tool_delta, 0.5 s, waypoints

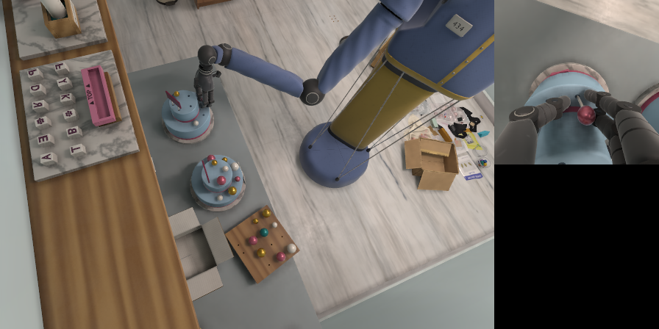R -138 1126 722, -15 97 -20, 53 -9 -85, 19, tips 0 -22 178, 15 22 180, -15 17 178. Base. Camera 1262, 7 94 33, 100 -7 0

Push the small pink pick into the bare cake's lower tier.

R497500491501500500494t500503499i500495498m500500500 B500500500
